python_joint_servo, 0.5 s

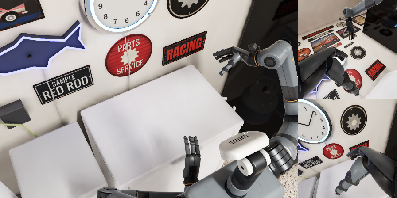R joints 23 64 30 110 -99 92 -108, 497 -289 739, 29 73 -62, 86 -48 -16, 96, tips 17 -13 122, 29 106 124, 6 107 125, -18 107 121. L joints 47 36 -111 121 -75 -91 102, 338 -75 441, 86 -36 -37, -28 29 -92, 96, tips 17 13 122, 29 -106 123, 6 -107 125, -18 -107 121. Torso joints 765. Camera -89 385 1599, 53 -30 -80, -49 -87 0
right.servo_j([0.393, 1.125, 0.528, 1.926, -1.730, 1.613, -1.892])
right.gripper.move(0.096)
right.move_thumb(0.017, -0.013, 0.122)
right.move_index(0.029, 0.106, 0.124)
right.move_middle(0.006, 0.107, 0.125)
right.move_ring(-0.018, 0.107, 0.121)
left.servo_j([0.827, 0.627, -1.938, 2.111, -1.304, -1.583, 1.775])
left.gripper.move(0.096)
left.move_thumb(0.017, 0.013, 0.122)
left.move_index(0.029, -0.106, 0.123)
left.move_middle(0.006, -0.107, 0.125)
left.move_ring(-0.018, -0.107, 0.121)
torso.move(0.765)

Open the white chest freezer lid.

right.servo_j([0.409, 1.136, 0.523, 1.916, -1.724, 1.619, -1.889])
left.servo_j([0.831, 0.630, -1.933, 2.126, -1.298, -1.580, 1.764])
left.move_index(0.029, -0.106, 0.124)
torso.move(0.713)
